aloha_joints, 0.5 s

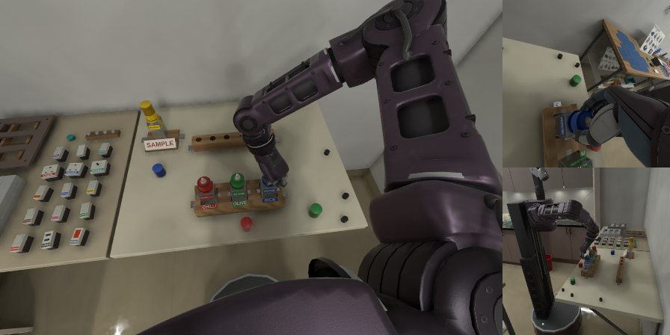R joints 103 33 -133 109 106 -72 -147, 384 -169 140, 17 11 -98, -84 -50 -21, 31, tips 12 18 104, 20 60 105, 6 62 105, -8 34 54, -18 33 49. Torso joints 763. Base. Head -19 58. Camera 117 -24 651, 51 -17 -84, -32 -95 0
[1.794, 0.582, -2.329, 1.908, 1.847, -1.265, -2.565, 0.38, 0.012, 0.018, 0.104, 0.020, 0.060, 0.105, 0.006, 0.062, 0.105, -0.008, 0.034, 0.054, -0.018, 0.033, 0.049, 0.763, 0.000, 0.000, 0.000, -0.325, 1.004]

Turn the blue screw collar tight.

[1.703, 0.813, -2.191, 1.867, 2.004, -1.048, -1.715, 0.19, 0.014, 0.030, 0.102, 0.019, 0.053, 0.104, 0.005, 0.053, 0.103, -0.008, 0.034, 0.051, -0.017, 0.033, 0.046, 0.763, 0.000, 0.000, 0.000, -0.323, 1.005]
